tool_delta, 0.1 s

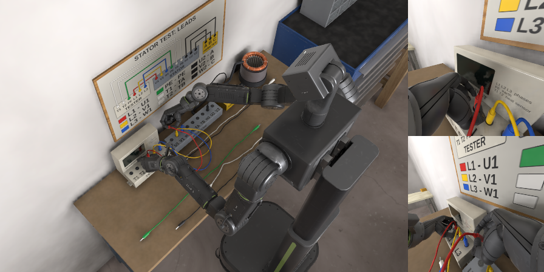R -137 1391 896, -18 70 -69, -97 -1 25, 0, tips 9 32 88, 16 48 92, 5 38 53, -8 36 47, -19 35 42. L -227 1469 812, -20 70 69, 96 0 28, 8, tips 14 -25 90, 14 -54 92, 6 -37 62, -8 -34 55, -18 -33 50. Base. Camera 2383, 0 85 53, 100 -1 0

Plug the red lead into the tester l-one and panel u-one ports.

R500500500t507520488i505479482m500500500r500499501l500500500 L506501499500500500499t500500500i500500500m499500501r500500501l500500500 B500500500
